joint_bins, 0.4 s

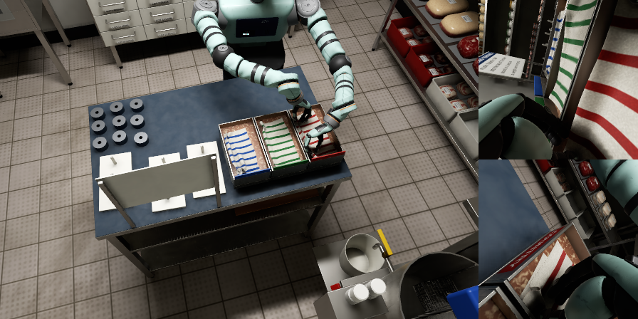R joints 111 15 -71 49 124 -81 -27, 608 125 933, 27 -15 -95, -16 97 -20, 14, tips 13 27 104, 18 53 105, 4 55 105. L joints 82 38 -27 53 103 -73 -52, 761 155 934, 52 -6 -85, -17 97 -18, 17, tips 13 -25 104, 18 -53 105, 3 -55 105. Torso joints 149. Base. Camera 1436 -189 2075, -50 4 -87, 8 100 0

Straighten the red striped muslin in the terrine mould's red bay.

125 128 128 128 126 130 127 57 128 123 129 128 131 129 128 129 129 126 126 128 126 126 130 125 57 128 128 128 128 128 128 128 128 128 128 128 128 128
